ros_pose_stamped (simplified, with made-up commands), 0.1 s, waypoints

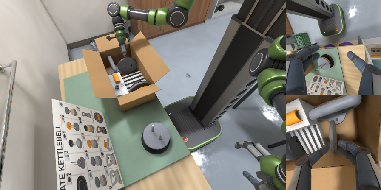R 427 -387 185, 2 12 -99, -18 -98 -13, 23, tips 0 -20 145, 12 20 147, -12 20 147. L 264 389 264, -15 -40 -90, 30 85 -43, 70, tips 0 44 145, 12 -43 147, -12 -43 147. Base. Camera 575 333 776, -18 -52 -83, -92 40 -5
right_pose: {position: {x: 0.4271, y: -0.3870, z: 0.1848}, orientation: {x: -0.994, y: 0.090, z: -0.007, w: 0.063}}
right_gripper: {position: 0.0232}
right_thumb: {thumb_x: 0.0000, thumb_y: -0.0204, thumb_z: 0.1451}
right_index: {index_x: 0.0115, index_y: 0.0195, index_z: 0.1467}
right_middle: {middle_x: -0.0115, middle_y: 0.0202, middle_z: 0.1466}
left_pose: {position: {x: 0.2645, y: 0.3894, z: 0.2637}, orientation: {x: -0.167, y: -0.961, z: 0.215, w: 0.038}}
left_gripper: {position: 0.0695}
left_thumb: {thumb_x: 0.0000, thumb_y: 0.0439, thumb_z: 0.1455}
left_index: {index_x: 0.0115, index_y: -0.0428, index_z: 0.1467}
left_middle: {middle_x: -0.0115, middle_y: -0.0428, middle_z: 0.1467}
base: {forward: 0.0000, left: 0.0000, turn_left: 0.000}

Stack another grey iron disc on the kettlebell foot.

right_pose: {position: {x: 0.4265, y: -0.3758, z: 0.1648}, orientation: {x: -0.996, y: 0.086, z: 0.003, w: -0.015}}
right_gripper: {position: 0.0229}
right_thumb: {thumb_x: 0.0000, thumb_y: -0.0198, thumb_z: 0.1454}
right_index: {index_x: 0.0115, index_y: 0.0191, index_z: 0.1460}
right_middle: {middle_x: -0.0115, middle_y: 0.0195, middle_z: 0.1459}
left_pose: {position: {x: 0.2643, y: 0.3901, z: 0.2636}, orientation: {x: -0.165, y: -0.962, z: 0.215, w: 0.037}}
left_gripper: {position: 0.0694}
left_thumb: {thumb_x: 0.0000, thumb_y: 0.0440, thumb_z: 0.1455}
left_index: {index_x: 0.0115, index_y: -0.0431, index_z: 0.1467}
left_middle: {middle_x: -0.0115, middle_y: -0.0431, middle_z: 0.1467}
base: {forward: -0.0002, left: -0.0002, turn_left: 0.000}
